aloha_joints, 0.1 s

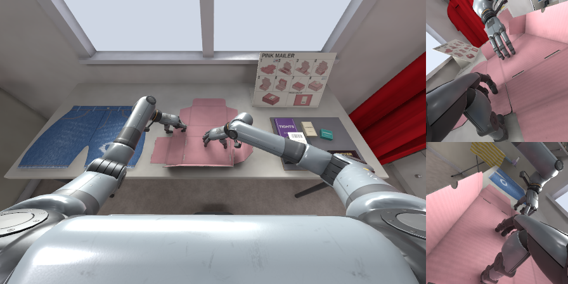R joints 35 39 -60 98 66 -47 -28, 498 -13 18, 2 2 -100, 19 98 2, 89, tips 17 -6 123, 28 99 125, 6 100 125, -17 100 121. L joints 31 24 -12 61 72 -77 -78, 597 205 3, 2 -12 -99, -18 98 -12, 29, tips 17 -15 108, 27 -77 109, 6 -44 75, -13 -40 67. Torso joints 667. Base. Camera 114 -1 667, 53 0 -85, 0 -100 0
[0.533, 0.415, -0.208, 1.071, 1.254, -1.350, -1.366, 0.31, 0.017, -0.015, 0.108, 0.027, -0.077, 0.109, 0.006, -0.044, 0.075, -0.013, -0.040, 0.067, 0.605, 0.672, -1.044, 1.708, 1.148, -0.829, -0.486, 0.93, 0.017, -0.006, 0.123, 0.028, 0.099, 0.125, 0.006, 0.100, 0.125, -0.017, 0.100, 0.121, 0.667, 0.000, 0.000, 0.000]

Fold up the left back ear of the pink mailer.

[0.550, 0.410, -0.209, 1.038, 1.260, -1.348, -1.380, 0.29, 0.018, -0.016, 0.108, 0.026, -0.077, 0.109, 0.006, -0.044, 0.074, -0.013, -0.040, 0.067, 0.610, 0.648, -1.061, 1.659, 1.153, -0.830, -0.498, 0.93, 0.017, -0.002, 0.124, 0.028, 0.099, 0.125, 0.006, 0.109, 0.125, -0.018, 0.100, 0.121, 0.666, 0.000, 0.000, 0.000]
